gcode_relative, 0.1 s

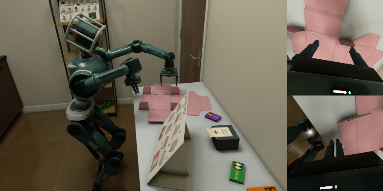R 334 69 49, 25 -4 -97, 96 -13 26, 8. L 575 91 94, -1 0 -100, 100 -9 -1, 99. Base. Camera 437 -1374 826, -3 87 -49, 100 1 -5

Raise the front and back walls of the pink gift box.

T1 G91 G1 X1.5 Y11.5 Z-0.4 A0.1 B-0.3 C0.2 S11.7
T2 G91 G1 X7.0 Y-1.7 Z-0.7 A0.0 B0.3 C0.0 S102.0
